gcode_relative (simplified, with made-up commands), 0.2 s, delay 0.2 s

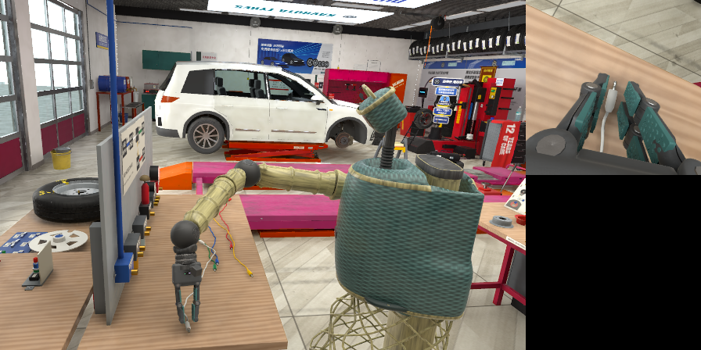R 641 454 42, -19 43 -88, 91 41 1, 24. Base. Camera 355 1367 725, 10 -96 -26, -99 -12 6

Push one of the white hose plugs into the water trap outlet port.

G91 G1 X0.4 Y-0.1 Z-4.5
